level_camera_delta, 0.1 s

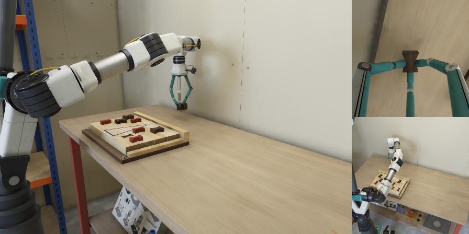R 16 284 1306, 1 100 0, -90 1 -43, 18, tips 0 -16 198, 14 8 199, -12 7 199. Base. Camera 1215, -1 26 97, 100 2 0

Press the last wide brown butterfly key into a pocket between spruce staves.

R473466450499491500485t500509497i486492495m513492495 B500500500
